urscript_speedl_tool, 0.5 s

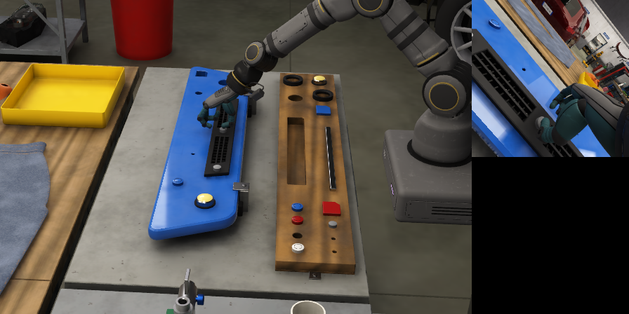R -34 922 1721, 0 100 0, -100 0 -3, 13, tips 15 21 91, 14 57 92, 5 37 61. Base. Camera 969, 1 50 86, 100 -2 0

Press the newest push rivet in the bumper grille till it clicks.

speedl(in_tool([0.001, -0.003, 0.014, 0.00, 0.00, 0.00]), a=5)
rq_move(215)
set_thumb([-0.002, 0.000, -0.001])
set_index([0.000, 0.000, 0.000])
set_middle([0.000, 0.000, 0.000])
set_base([0.000, 0.000, 0.000])
